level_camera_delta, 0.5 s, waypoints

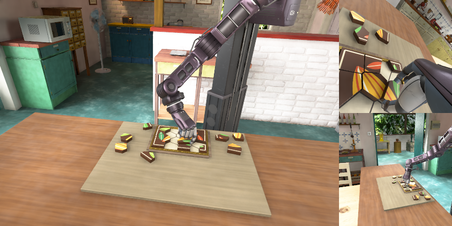R 81 457 639, 0 100 0, 73 0 -68, 24, tips 14 14 104, 13 64 105, 5 38 52, -8 35 47, -18 35 43. Base. Camera 497, 2 48 88, 100 -4 0

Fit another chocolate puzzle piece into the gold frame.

R502508499500500500485t500509498i501491499m500500500r500499501l500500500 B500500500
